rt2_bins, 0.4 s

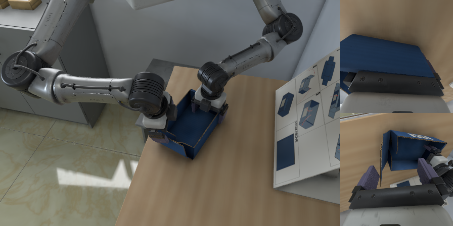R 449 -218 160, -14 27 -95, -77 58 28, 94. L 382 -17 24, 0 1 -100, 85 52 0, 94. Camera 869 -386 733, -59 26 -76, 44 90 -4

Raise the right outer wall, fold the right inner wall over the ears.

0 110 128 128 113 109 215 0 128 128 128 128 128 128 0
